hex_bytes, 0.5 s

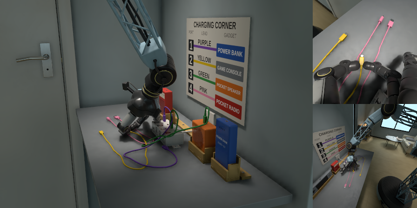R -100 384 1057, -42 83 37, 58 -7 81, 6, tips 0 -24 157, 30 112 167, 0 5 160, -30 123 158. Camera 393, -1 27 96, 100 2 0

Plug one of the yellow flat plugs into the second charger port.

87E80B742800800800FFF8008427E48008127E78007A07C98007D1819
